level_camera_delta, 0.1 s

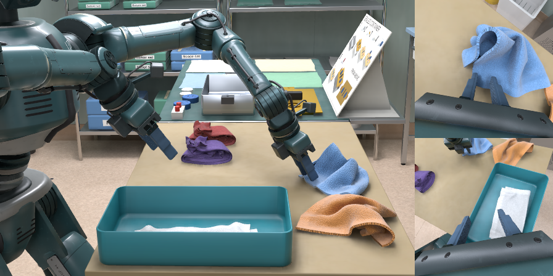R -98 398 1148, 50 82 29, 52 -2 -85, 61. L 226 558 1399, 45 88 17, 36 0 -93, 28. Base. Camera 576, -1 32 95, 100 3 0

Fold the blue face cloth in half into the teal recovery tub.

R501500500 L500505500500500500496 B500500500
